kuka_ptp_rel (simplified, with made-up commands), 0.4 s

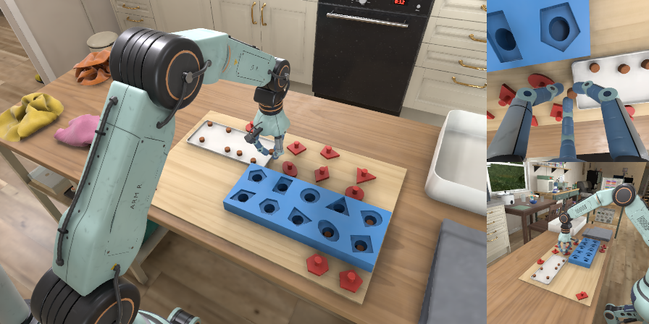R joints 3 28 87 0 54 -54, 530 -32 861, 1 -1 -100, 63 78 0, 18, tips 0 -16 146, 15 8 146, -15 8 146. Torso joints 172. Base. Camera -78 -353 1526, 57 40 -71, 50 -86 -8

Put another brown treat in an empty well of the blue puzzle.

PTP_REL {A1 9.78, A2 -3.70, A3 4.74, A4 1.35, A5 -1.16, A6 -24.82}
GRIP(16.4)
